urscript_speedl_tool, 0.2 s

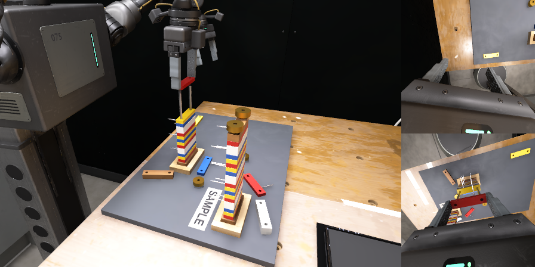R -42 178 608, -5 100 2, 36 0 93, 79. L 23 217 992, 23 96 -18, -62 0 -79, 89. Base. Camera 436, 0 48 88, 100 1 0

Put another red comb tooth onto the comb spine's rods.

speedl(in_tool([-0.005, 0.001, 0.081, 0.00, 0.00, 0.00]), a=5) # right
rq_move(98) # right
speedl(in_tool([0.000, 0.000, 0.000, 0.00, 0.00, 0.00]), a=5) # left
rq_move(49) # left
set_base([0.000, 0.000, 0.00])
